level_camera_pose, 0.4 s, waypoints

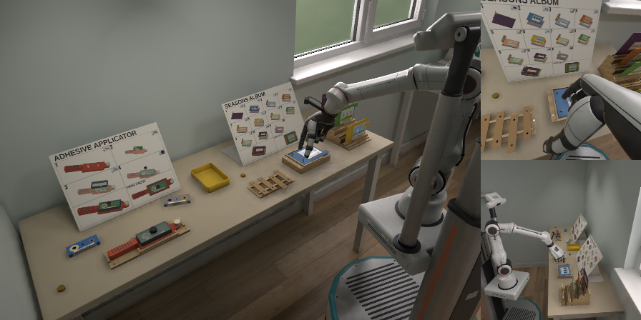R 240 807 1310, -34 89 -30, -4 31 95, 81, tips 21 -3 177, 21 136 178, 9 62 106, -14 57 94, -30 56 84. Base. Camera 924, -2 54 84, 100 4 0
R560702578466589470496531595081t500500500i500500500m500500500r500500500l500500500 B500500500

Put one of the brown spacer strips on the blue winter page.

R545708569487598485465510593081l500501500
